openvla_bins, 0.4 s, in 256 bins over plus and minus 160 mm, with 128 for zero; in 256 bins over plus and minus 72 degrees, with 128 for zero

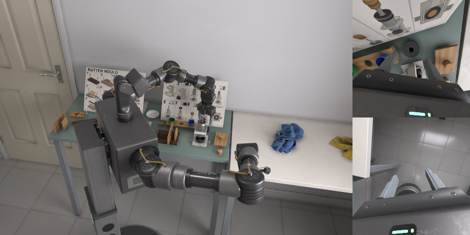R 361 348 1540, 29 71 65, 26 59 -76, 72. L 186 21 2076, -1 79 61, 77 40 -50, 72. Base. Camera 1368, 1 -79 -61

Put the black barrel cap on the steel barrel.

128 128 128 128 128 128 167 128 151 147 128 128 129 167 128 128 128
